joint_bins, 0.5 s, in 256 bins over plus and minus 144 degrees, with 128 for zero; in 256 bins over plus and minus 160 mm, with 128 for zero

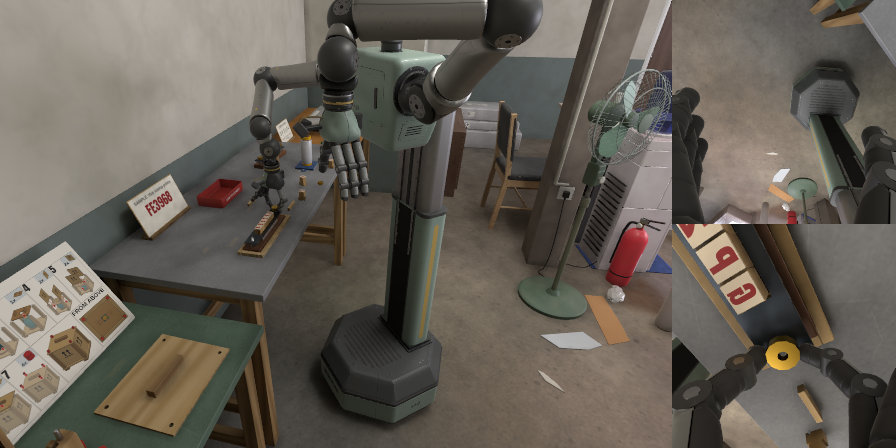R joints 80 56 -112 122 -66 -21 -144, 374 -261 66, 1 0 -100, 45 -89 0, 23, tips 0 -22 145, 23 100 132, 0 19 146, -23 102 130. L joints 162 55 -144 120 -84 35 -132, 418 362 431, 1 0 -100, 0 -100 0, 126, tips 0 76 145, 23 -74 147, 0 -74 147, -23 -74 147. Torso joints 864. Base. Camera 766 1040 757, -39 -77 -50, -89 45 0

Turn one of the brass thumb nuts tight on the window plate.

126 128 131 128 126 127 176 12 128 136 124 128 118 135 128 116 122 128 120 134 128 128 128 128 128 128 128 255 128 128 128 128 128 128 128 128 128 128 128 128 127 128 128 128
